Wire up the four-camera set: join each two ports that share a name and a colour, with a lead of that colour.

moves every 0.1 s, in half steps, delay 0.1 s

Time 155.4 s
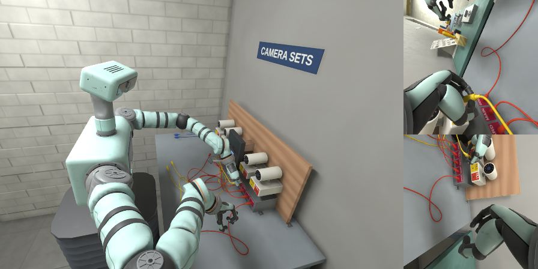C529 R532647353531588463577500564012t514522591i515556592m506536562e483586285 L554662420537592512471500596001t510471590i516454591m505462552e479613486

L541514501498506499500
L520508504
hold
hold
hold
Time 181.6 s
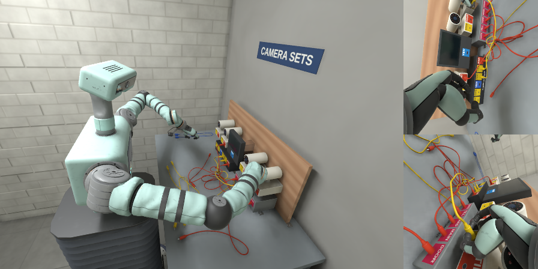C529 R566664422533594508477500597002t515528590i516547591m506538553e515612340 L491647500508588548401500517012t514478591i514443592m505463562e412597535

R519498497t501515492
R519498495
R518496495
hold
hold
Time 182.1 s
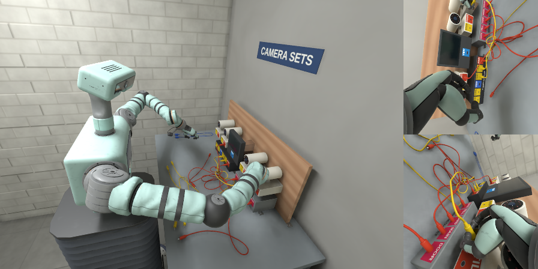C529 R567664422533594508477500597001t516529590i516547591m506538553e515613342 L491647500509588548401501517012t514478591i514443592m505463562e412597535

hold
R508496497500500500500
R501496498t500512494i502488493
R498496499t500504498i501496498e503490499
R498496499t500499500i500501500
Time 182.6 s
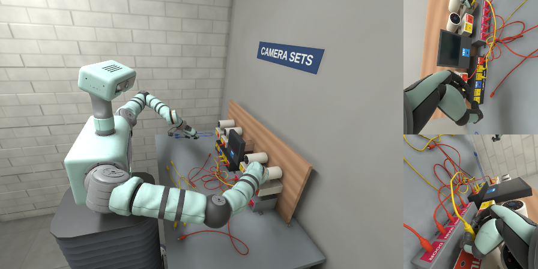C529 R567664422533594508476500597002t516528590i517547591m506538553e515612341 L492647500508588548401500517012t514478591i514443592m505463562e413597535

Rt500499500
R495496498t500499500i499502500
R481488494t500498500i499502500
R464480488t500495501i499507500m500500501
R444474482t499493501i499507500m500499505
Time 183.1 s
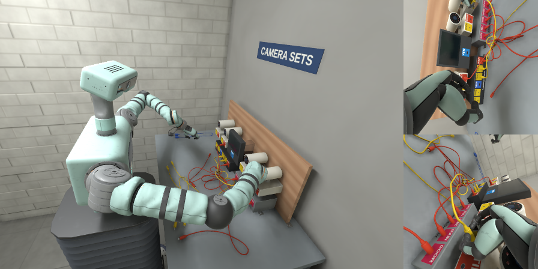C529 R563662422533594508477500597007t516525590i515551591m506538553e515609337 L492647500508588548401500517012t514478591i514443592m505463562e412597535

R429470478500496500500t498497500m500498506
R426472474500482500500m500499506
R432478470500468500500m500500505
R446494463502454501500t500501500
R455514454502444501500e488526468
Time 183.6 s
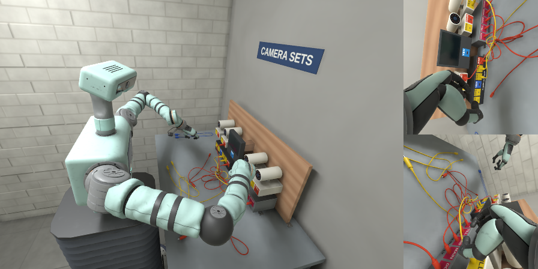C529 R546657414532593516456500590013t514522590i514557591m506536561e513607323 L491647500508588548401500517012t514478591i514443592m505463562e412597535

R451526442500438500500m499500501
R442532433501436498500
R437534429503436499500
R434534427502436501500m500500501
R431534428502436501500
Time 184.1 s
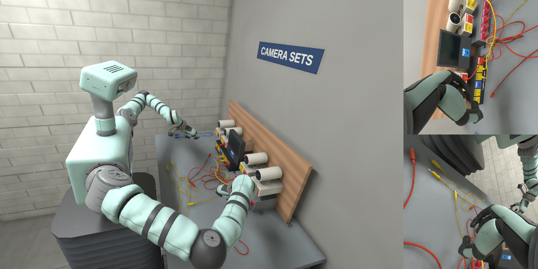C529 R530666397519593532413500550012t514522591i514557591m505536562e507614312 L491647500508588548401500517012t514478591i514443592m505463562e412597535

R432534431502434501500
R436532437504434502500
R441528441504434502500e493504490
R447522451502434501500
R454518460502434501500
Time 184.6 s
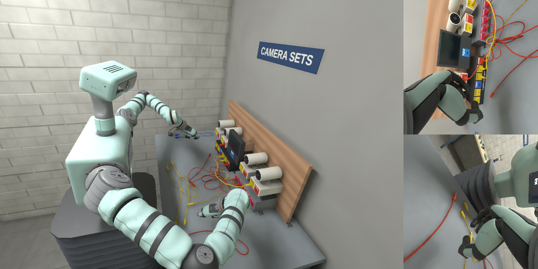C529 R513674381496591540400500491012t514522591i514557591m505536563e504617307 L491647500508587548401500517012t514478591i514443592m505463562e412597535

R464512471502434501500
R473506482501434503500
R478502490503434503500
R480500496503434503500
R478498495502436501500
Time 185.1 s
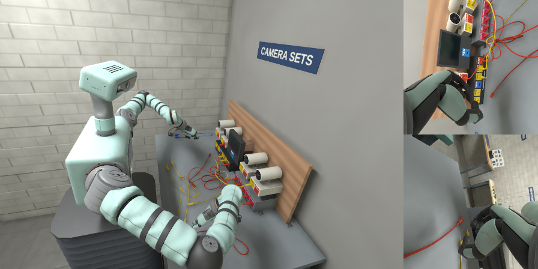C529 R505677376471590533425500434012t514522591i514557591m505536563e508617315 L491647500508587548401500517012t514478591i514443592m505463562e412597535

R474496495502436501500
R470498493501436503500
R466498494501436503500e517484540
R464498493501436503500e517476540
R464498493501438503500e518470543
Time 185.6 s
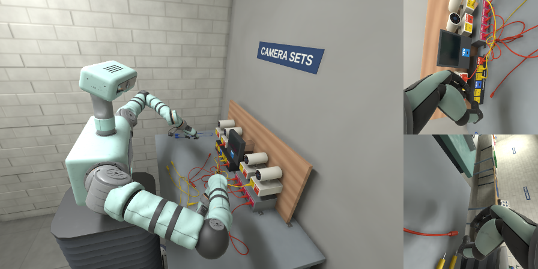C529 R497677373456589511477500403012t514522591i514557591m505536563e512614325 L491647500508587548401500517012t514478591i514443592m505463562e412597535

R465498496501438503500e518470549
R467502495498438504500e513484545
R474518495498442504500e507508544
R481536498499450502500e504520541
R488542497500462500500e500528530
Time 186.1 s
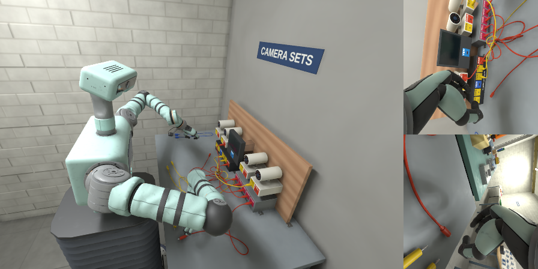C529 R489681372454588484533499405012t514522591i514557591m505536563e515612337 L491647500508588548401500517012t514478591i514443592m505463562e412597535

R495536498502474501500
R496520498502486501500
R498506499
R498498499500500500500
hold
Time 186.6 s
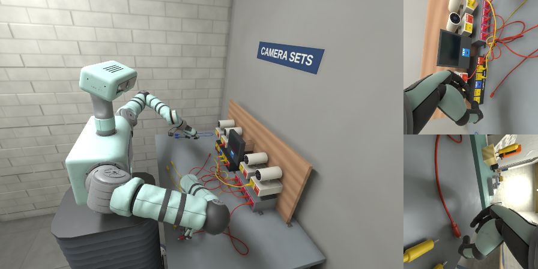C529 R488687372456587478545500411012t514522591i514557591m505536563e514616339 L491647500508588548401500517012t514478591i514443592m505463562e412597535

R499498497
R499500497
R502514496501498498500
R502528496501496498500
R500530496
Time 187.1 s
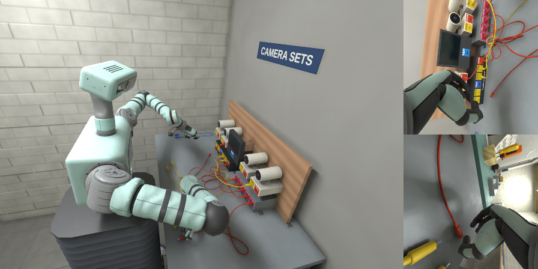C529 R489690371457587478546500411012t514522591i514557591m505536563e514619339 L491647500508588548401500517012t514478591i514443592m505463562e412597535

R499524497t500503500i500498500
R498518499t500505500i500495500
R498510499
R499504497i500495500
Ri500495500
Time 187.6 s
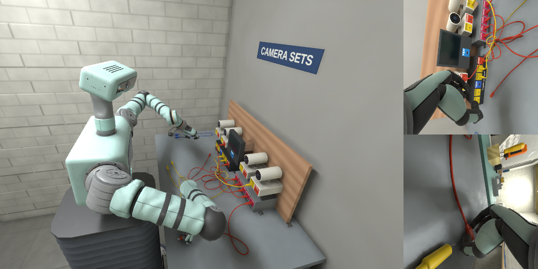C529 R489695371457588478546500411006t514526591i515553591m505536563e513623339 L491647500508588548401500517012t514478591i514443592m505463562e412597535

hold
Rt501502500i501495500
Rt500498500i500500501
Rt501504498i501495498m500500499
Rt502510494i502490494m500500497
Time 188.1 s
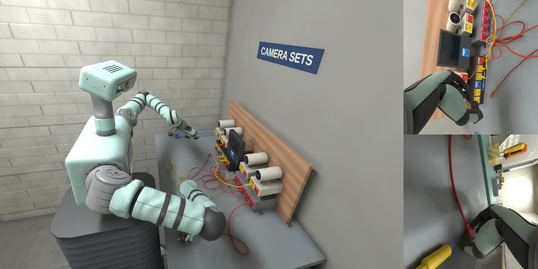C529 R489695371457588478546500411004t514526590i515549591m505536562e513623339 L491647500508588548401500517012t514478591i514443592m505463562e412597535

Rt502515492i503487492
Rm500500497
Rt502515492i503486492m500500497
R498496499
R498480499m500500497
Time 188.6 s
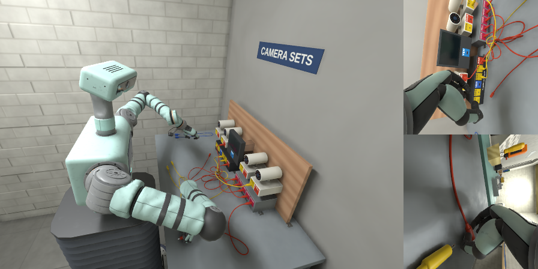C529 R489695371457588478546500411002t515528590i515548591m505536558e513623339 L491647500508588548401500517012t514478591i514443592m505463562e412597535

R498458499t501513493i502488493
R498440499500504500500t501508497i502492496m500500497
R497432503500510500500t501509496i502491495
R497438507500524500500t501510495i500490494m500500498
R495452511500538500500t502512494i500488492m500501498
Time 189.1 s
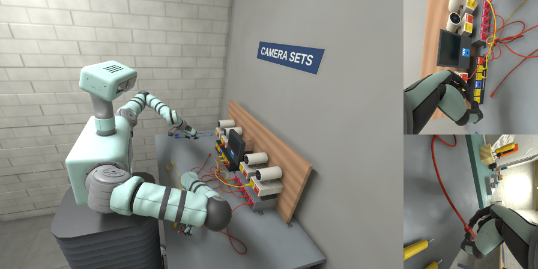C529 R488680373456588482537500407000t514529590i520547591m505536554e515610339 L491647500508588548401500517012t514478591i514443592m505463562e412597535

R494472519500550500500t503513493i499487491
R491490525500560500500t504513493
R490496528500564500500t503510496i501490494m500501499
R489498530501564498500t502505498i501494497
R489498530501564498500
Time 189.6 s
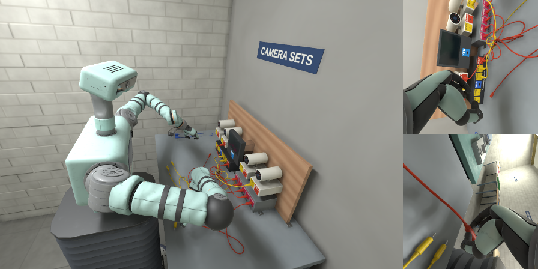C529 R486677381454589508483500402002t515528590i515548591m505538552e515608336 L491647500508588548401500517012t514478591i514443592m505463562e412597535

R489498526499564497500t501507497i501492496
R490498524499564497500t501507497i502493496
R489498521501564498500t501508497
R490496518500564500500t501509496i502491495
R497496516500564500500t501511495i501489493
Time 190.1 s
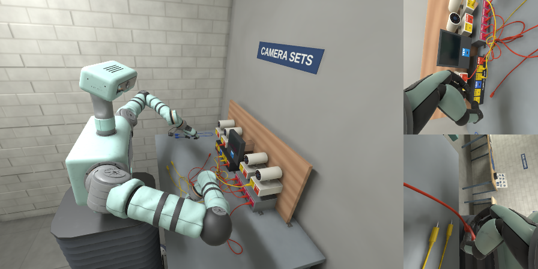C529 R484677389469590532429500430002t515528590i517548592m505538552e513612326 L491647500508588548401500517012t514478591i514443592m505463562e412597535

R507492523500564500500t501512494i501488492
R519488532498564499500t502514493i501487491
R534484541498562499500i501486490
R549480552501562498500i501486490
R561476560501562498500
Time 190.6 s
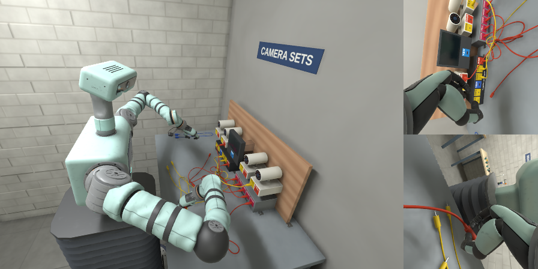C529 R492674400493590542401500484002t515529590i515547591m505538552e511612319 L491647500508588548401500517012t514478591i514443592m505463562e412597535

R569472563500560500500
R572472564498558499500
R573472562498554499500e512482532
R576470561500552500500e513480534
R577472560501550498500e514480539
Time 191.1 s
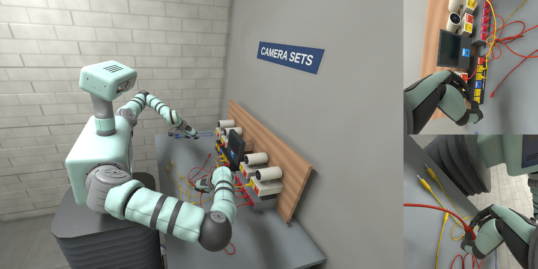C529 R513667418515591538407499537002t515529590i516547591m505538552e513609326 L491647500508587548401500517012t514478591i514443592m505463562e412597535

R577472558499552497500
R579470559498554499500
R578472556500558500500
R577472549501560498500
R575480539499558497500e505456548
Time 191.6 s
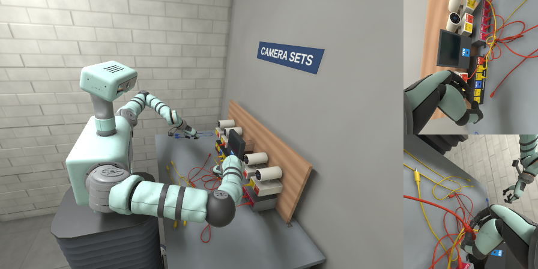C529 R536660433531592525439499579002t515529590i516547591m505538552e516601338 L491647500508588548401500517012t514478591i514443592m505463562e412597535

R572490529498554499500e503456554
R570502520498544499500e501480548
R565514511499534497500
R550522506501520498500
R533522504501510498500
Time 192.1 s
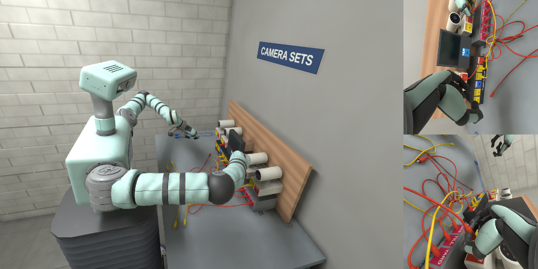C529 R554662439537592511472499596002t515529590i516547591m505538552e516599349 L491647500508588548401500517012t514478591i514443592m505463562e412597535

R515512500
Rt503512494i502488491
Rt502508497i501492495
Rt502505498i501494496
hold
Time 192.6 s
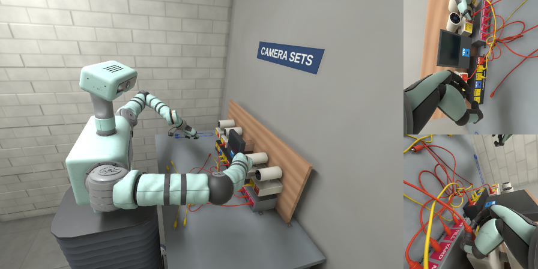C529 R556664439538592511474500597002t516528590i517548591m505538552e516600351 L491647500508588548401500517012t514478591i514443592m505463562e412597535

R499498497
hold
R501496498
R508496501498498504500
R512496503498496505500
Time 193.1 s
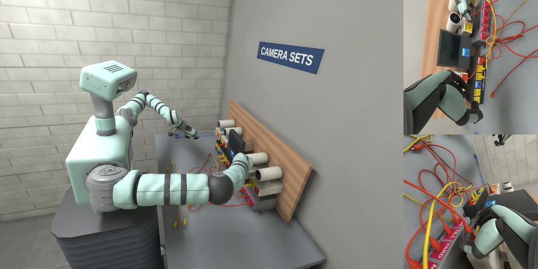C529 R558664439537592510473500596003t516528590i517548591m505538552e516601352 L491647500508588548401500517012t514478591i514443592m505463562e412597535

R510496502t500507497i500493496
R507496499t500506498i500494496
R505496498
R505496498
Rt501507497i502493496
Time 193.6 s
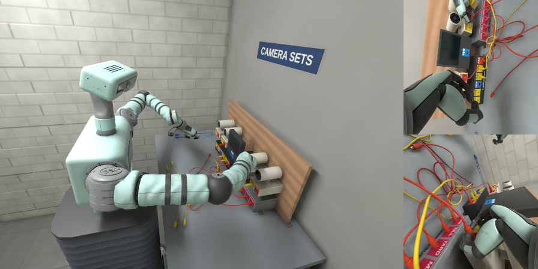C529 R560664440535593510472500596003t516528590i515548591m505538552e516604354 L491647500508588548401500517012t514478591i514443592m505463562e412597535

Rt501509496i502491495
Rt501511495i502490494
Rt500512495i501488493
Rt500514493i501487491
Ri502486491
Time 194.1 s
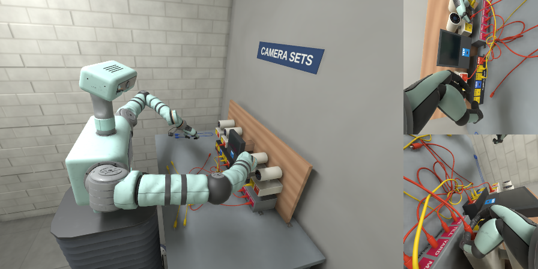C529 R560664440535593510472500596002t517528590i517548591m505538552e516604354 L491647500508588548401500517012t514478591i514443592m505463562e412597535

R503496497t500515492i502485490
R506496496
R511494494
R516494494
R516496494
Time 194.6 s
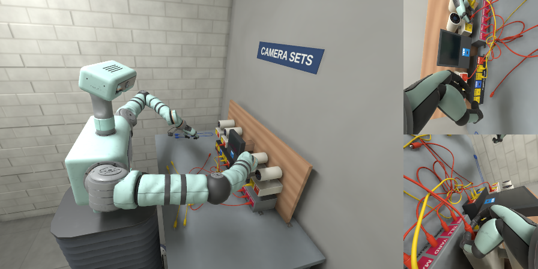C529 R561664440535593510472500596002t516529590i516548591m505538552e516605355 L491647500508588548401500517012t514478591i514443592m505463562e412597535

R516496494
R516496494
R518496495
R518496493
hold
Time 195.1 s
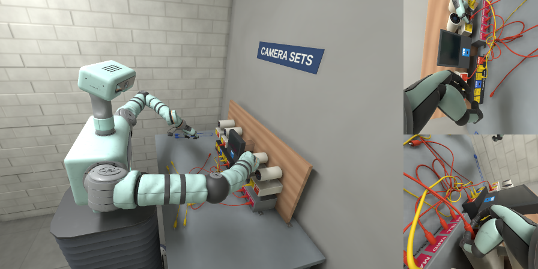C529 R562664440535593510471500596001t517530589i516549592m505538552e515606357 L491647500509588548401501517012t514478591i514443592m505463562e412597535

hold
R509496495 L512512507
R503498497500500500500t500511494i502487493 L522530519
R501498498t500504498i501495498 L529544528500502500500
R499496497500500500500t500499500i500501500 L533554539
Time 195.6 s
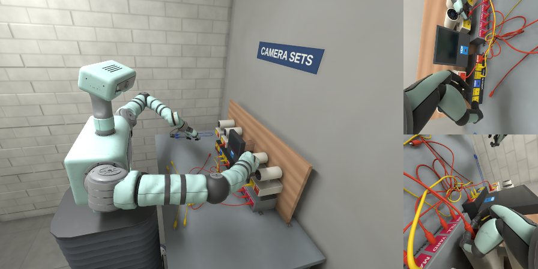C529 R562664440535593510471500596002t517529589i515548591m505538552e515606356 L495653504509588547402500517012t514478591i514443592m505463562e413601535

Rt500499500 L536566546
R497498497t500498500i500502500 L543574552
R482490492t500498500i500502500 L545576552501502498500
R464482487t500495501i500507500m500499502e505466474 L544572550501504498500
R443476480t499494501i499507500m500499505 L544558539503508499500
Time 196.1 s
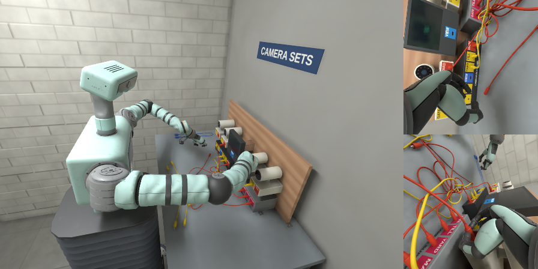C529 R559663440536593510471501596007t517526590i516552592m505538552e516601353 L507674519509588547402500519012t514478591i514443592m505463562e416613534

R429474469t498497501i499505500m500498506 L549544528502512501500
R431470444t498499500i499501500m500499506 L557534519500512500500
R443468421t498500500m500500505 L562530514
R461472404m500500504e483458414 L549528508501502498500
R474476395 L531526505
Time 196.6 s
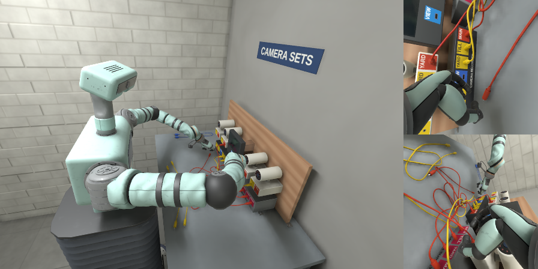C529 R544656423536593510471500596011t515523591i515556592m505536561e514586333 L522685525512588547403499526012t514478591i514443592m505463562e427622530

R481478394 L514514502
R486482393
R489486390499502502500
R491488391500504500500e451498413 L499496497
R491488391498506499500e444492419
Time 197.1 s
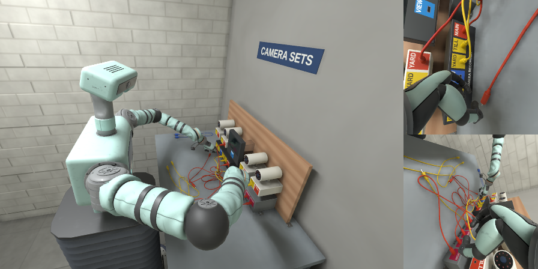C529 R540652394536593510473500596012t514522591i515556592m505536562e503584306 L524687526512587547403500526012t514478591i514443592m505463562e429624529

R493488392498510499500e441496426
R493488392500510500500e435496430
R493486392500510500500
R493488392498512499500
R494488393499514497500
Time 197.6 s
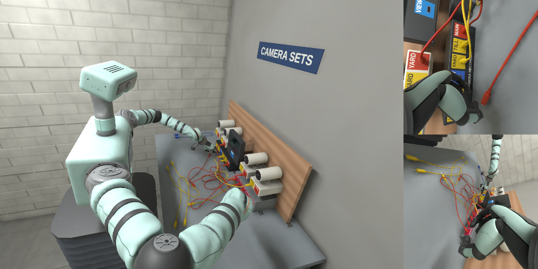C529 R539649364538592507483500598012t514522591i515556592m505536562e484582286 L524687526512587547403500526012t514478591i514443592m505463562e429624529

R493490401499514497500
R493490412498514499500
R494490430500516500500
R496492448499518497500
R497496468498526495500
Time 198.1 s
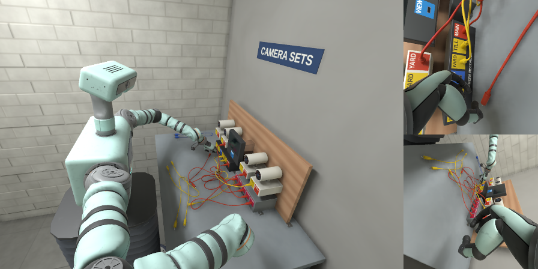C529 R538647342541591501498500600012t514522591i515556592m505536562e468580278 L524687526512587547403500526012t514478591i514443592m505463562e429624529

R497498486500534496500
R497496497500536496500
R497496501498532495500
R498496504500528496500
R498496504500528496500
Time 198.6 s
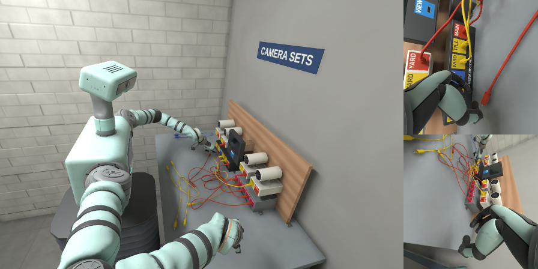C529 R538647340542590487528500596012t514522591i515556592m505536562e465579277 L524687526512587547403500526012t514478591i514443592m505463562e429624529

R497498501498528495500
R497498501498530495500
R499496502497532497500
R499496502498532495500
R499496502500520496500
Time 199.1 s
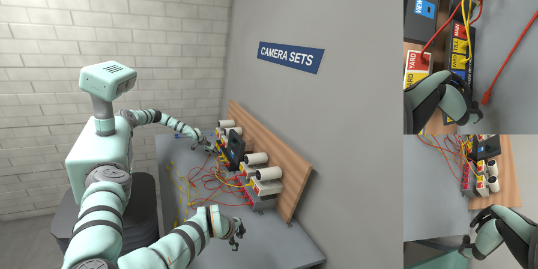C529 R538647340541587473554501584012t514522591i515556592m505536562e467580278 L524687526512587547403500526012t514478591i514443592m505463562e429624529

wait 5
R497498501
hold
R497498501
hold
hold
L496510500500502500500
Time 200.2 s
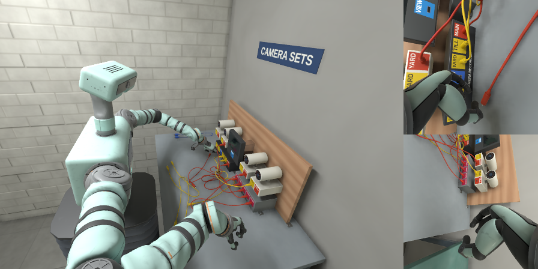C529 R538647340540587472556500583012t514522591i515556592m505536562e467580278 L524687526512587547403500526012t514478591i514443592m505463562e429624529

L492524503
L495526502
L497524501t500497500i500503500
L498518499t500495500i500505500
L497510501
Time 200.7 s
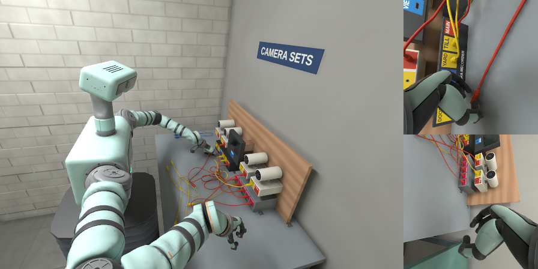C529 R538647340540587472556500583012t514522591i515556592m505536562e467580278 L523694526513587547404500527009t514476591i514445592m505463562e429628528

Li500505500
L498498499i500505500
Lt500499500i500505500
Lt500502500
Lt501497497i501505497m500500499
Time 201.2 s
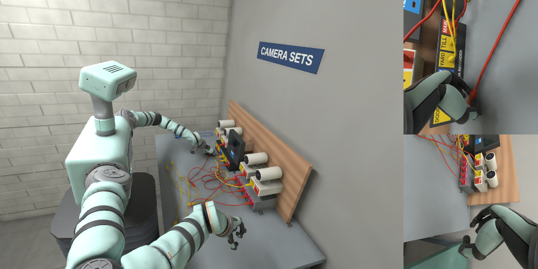C529 R538647340540587472556500583012t514522591i515556592m505536562e467580278 L523695526513587547404500527004t514473591i515451592m505463562e429628527

Lt501490494i502509493m500500497
Lt502485491i503513491
Lt501490495i502508495m500500497
Lt501495498i501504498m500500497
hold
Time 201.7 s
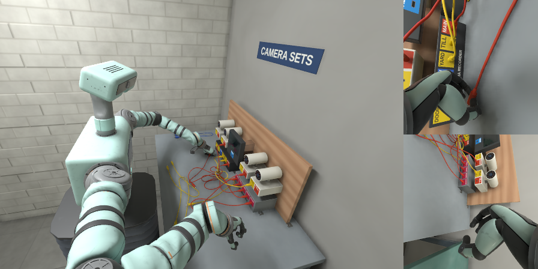C529 R538647340540587472556500583012t514522591i515556592m505536562e467580278 L523695526513587547404500527002t515472589i516452591m506463558e429628527

Lm500500497
Lt501494498i501507497
L498494499
L491478500500502500500m500500498
L481464503
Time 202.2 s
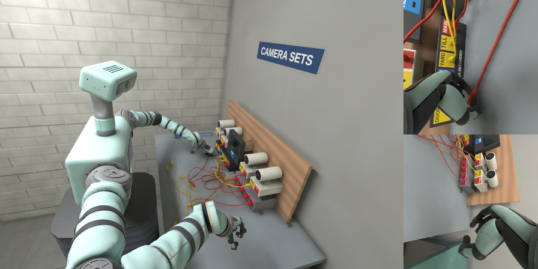C529 R538647340540587472556500583012t514522591i515556592m505536562e467580278 L523693526513587547404500527002t515472590i516452591m506463555e428627528

L459462504498504499500
L433470503498508499500t500493498m500499498
L411482503497510501500t500492497i500507496e433454523
L398490499497510501500t501491496i501509495e421448520
L391494494499512502500t501489495i502510494e422446514
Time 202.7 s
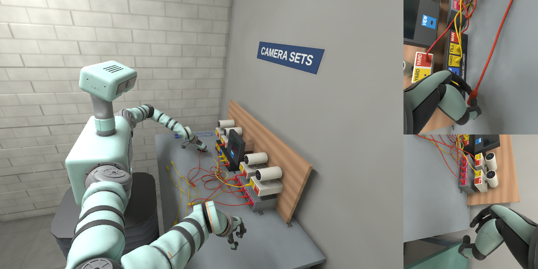C529 R538647340540587472556500583012t514522591i515556592m505536562e467580278 L504687526517588545406500534003t515472590i515452592m506462552e412615534

L392498488499514502500t502487494i503512493
L394498478497516501500t502486493i502513492
L397496466497518501500t502486492i500514490
L403496453499520502500
L411496439499524502500
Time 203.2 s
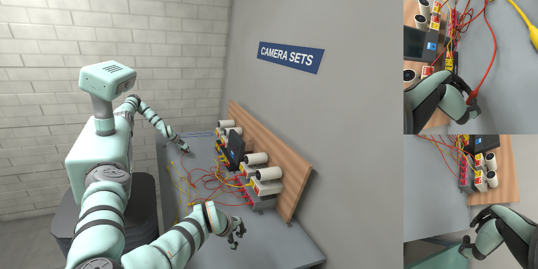C529 R538647340540587472556500583012t514522591i515556592m505536562e468580278 L476686518523588541413500549002t515471590i515452592m506462552e393601534

L428494425497530501500
L449490412497536503500
L481476409497542503500
L511460411497544501500
L529452419499542502500
